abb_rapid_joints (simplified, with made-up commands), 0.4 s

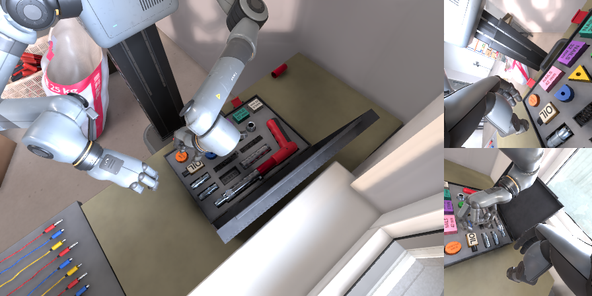R joints -3 63 -5 133 59 -66 8, 481 -262 202, 0 0 -100, 84 54 0, 40, tips 17 18 124, 26 75 125, 6 75 124, -13 40 66. L joints 63 13 -59 71 103 -94 -124, 462 -117 126, -2 -38 -93, 100 -5 0, 39, tips 17 -19 124, 26 -75 124, 6 -75 125, -13 -40 67. Torso joints 682. Base. Camera 793 -200 758, -39 24 -89, 63 77 -7
T_ROB_R: MoveAbsJ [-2.8,63.3,-5.5,133.2,59.3,-65.5,8.4], v10, fine, tool0;
T_ROB_R: g_MoveTo 40.3;
T_ROB_R: Set_thumb [17.1,18.2,124.0];
T_ROB_R: Set_index [26.1,74.8,125.0];
T_ROB_R: Set_middle [5.6,75.2,124.5];
T_ROB_R: Set_ring [-13.1,40.2,66.4];
T_ROB_L: MoveAbsJ [63.2,13.0,-59.4,71.2,102.8,-94.4,-124.3], v10, fine, tool0;
T_ROB_L: g_MoveTo 39.4;
T_ROB_L: Set_thumb [16.7,-18.7,123.9];
T_ROB_L: Set_index [26.1,-74.6,124.5];
T_ROB_L: Set_middle [5.6,-74.7,124.6];
T_ROB_L: Set_ring [-13.1,-40.3,66.6];
Set_torso [681.5];
Set_base [0.0,0.0,0.0];

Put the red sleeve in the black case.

T_ROB_R: MoveAbsJ [-3.3,62.7,-6.8,132.5,57.9,-64.3,7.9], v100, fine, tool0;
T_ROB_R: g_MoveTo 40.4;
T_ROB_R: Set_thumb [17.2,18.0,124.0];
T_ROB_R: Set_index [26.2,74.8,125.0];
T_ROB_R: Set_middle [5.6,75.2,124.4];
T_ROB_R: Set_ring [-13.2,40.2,66.5];
T_ROB_L: MoveAbsJ [62.6,12.1,-59.8,69.6,102.0,-94.0,-125.6], v100, fine, tool0;
T_ROB_L: g_MoveTo 39.9;
T_ROB_L: Set_thumb [16.8,-17.9,123.9];
T_ROB_L: Set_index [25.7,-74.8,124.4];
T_ROB_L: Set_middle [5.6,-74.8,124.6];
T_ROB_L: Set_ring [-13.3,-40.4,66.3];
Set_torso [725.2];
